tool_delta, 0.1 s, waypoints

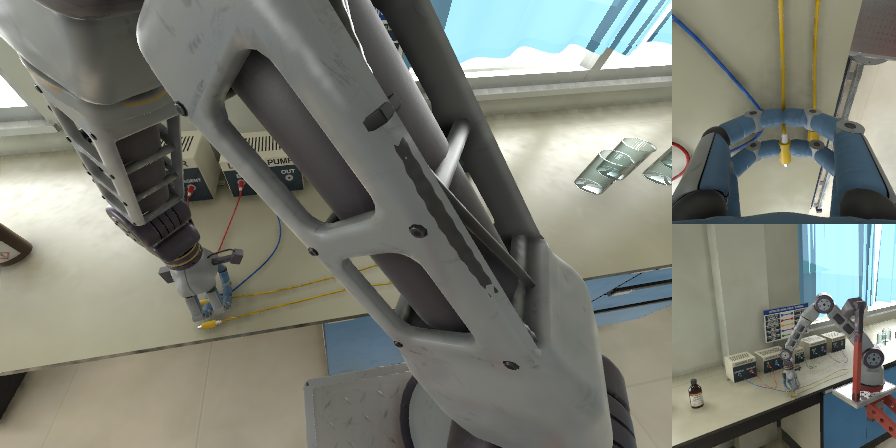R -248 519 236, 8 99 -8, 27 -10 -96, 0, tips 19 -7 132, 18 6 132, -18 12 129, -18 -11 129. Base. Head -9 49. Camera 538, 0 75 66, 100 0 0

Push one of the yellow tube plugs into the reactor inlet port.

R502504456508500501500t500526474i500464460m500467469r500534469 B500501500 E497499
